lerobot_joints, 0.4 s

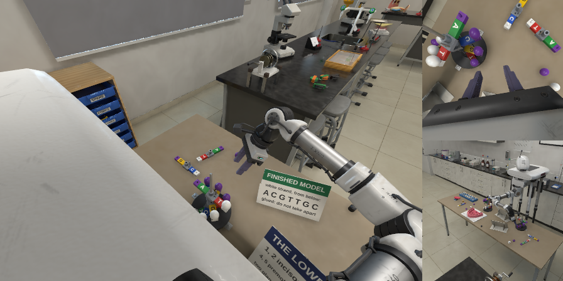R joints 26 82 -84 106 -74 85 -58, 606 281 142, -33 29 -90, 68 73 -2, 47. Torso joints 684. Base. Head 44 43. Camera 230 57 661, 53 51 -68, 69 -72 0
{"j1.pos": 26.2, "j2.pos": 81.9, "j3.pos": -84.0, "j4.pos": 105.7, "j5.pos": -73.7, "j6.pos": 84.9, "j7.pos": -57.7, "grip.pos": 43, "t1.pos": 683.6, "forward.pos": 0.0, "left.pos": 0.0, "turn_left.pos": 0.0, "pan.pos": 43.8, "tilt.pos": 43.0}

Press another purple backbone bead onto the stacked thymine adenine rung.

{"j1.pos": 12.9, "j2.pos": 80.3, "j3.pos": -84.0, "j4.pos": 79.3, "j5.pos": -73.1, "j6.pos": 87.2, "j7.pos": -75.0, "grip.pos": 43, "t1.pos": 683.6, "forward.pos": 0.0, "left.pos": 0.1, "turn_left.pos": 0.0, "pan.pos": 43.8, "tilt.pos": 43.0}
